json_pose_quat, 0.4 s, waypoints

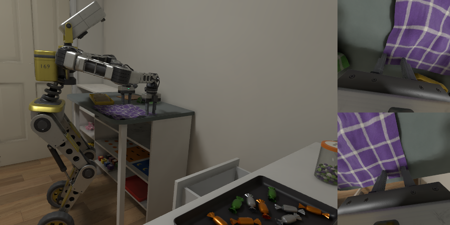R 504 -173 814, -1 0 -100, 93 37 -1, 39. L 399 110 814, 0 -1 -100, -93 -37 0, 39. Base. Camera 161 -1490 1142, 32 92 -23, 95 -31 7
{"right": {"position": [0.504, -0.173, 0.814], "rotation": [0.003, -0.561, -0.828, 0.002], "gripper": 0.039}, "left": {"position": [0.399, 0.110, 0.814], "rotation": [0.003, 0.828, -0.561, 0.001], "gripper": 0.039}, "base": [0.000, 0.000, 0.000]}

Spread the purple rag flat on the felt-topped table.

{"right": {"position": [0.546, -0.162, 0.812], "rotation": [0.002, -0.561, -0.828, 0.001], "gripper": 0.040}, "left": {"position": [0.436, 0.123, 0.811], "rotation": [0.002, 0.828, -0.561, 0.001]}}
